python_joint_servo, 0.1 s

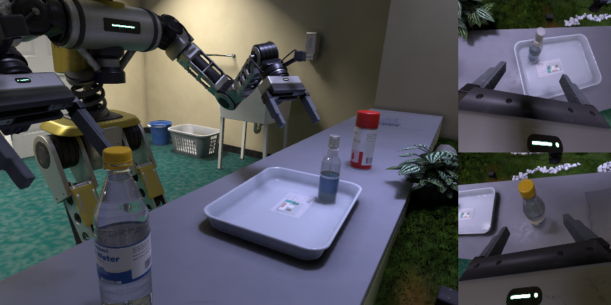R joints 11 62 0 105 -115 62 1, 515 -404 193, 70 16 -70, 22 -97 0, 110. L joints 39 26 -30 102 -147 79 16, 577 147 174, 64 -24 -73, -34 -94 0, 110. Torso joints 385. Camera 890 -602 321, -54 79 -28, 82 58 3
right.servo_j([0.198, 1.087, 0.001, 1.830, -2.007, 1.082, 0.018])
right.gripper.move(0.110)
left.servo_j([0.687, 0.453, -0.527, 1.782, -2.567, 1.384, 0.281])
left.gripper.move(0.110)
torso.move(0.385)

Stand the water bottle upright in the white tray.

right.servo_j([0.304, 1.014, -0.114, 1.738, -2.065, 1.060, -0.015])
